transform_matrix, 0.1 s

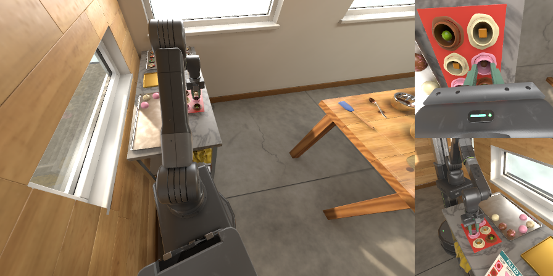R 649 -245 48, 0 0 -100, -22 -98 0, 30. Base. Camera -101 -28 692, 52 -21 -83, -37 -93 0
matrix: 0.975 -0.222 -0.002 0.649 -0.222 -0.975 0.003 -0.245 -0.002 -0.002 -1.000 0.048; gripper: 0.030
base: 0.000 0.000 0.000

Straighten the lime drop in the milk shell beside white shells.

matrix: 0.975 -0.222 0.000 0.648 -0.222 -0.975 0.001 -0.245 -0.001 -0.001 -1.000 0.052
